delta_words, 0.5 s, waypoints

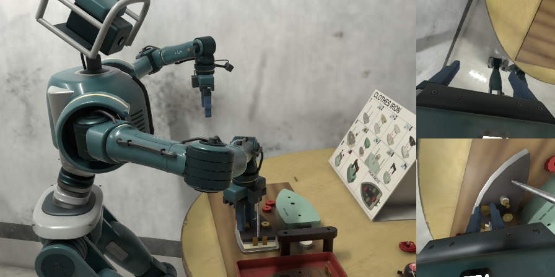R 73 635 1073, 0 100 0, 74 0 67, 20. L -22 459 1538, 0 100 1, 10 1 -99, 110. Base. Camera 1467, -1 35 94, 100 4 0

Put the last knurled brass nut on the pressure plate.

R away 1 cw 46 open 15 L right 0 B500500500
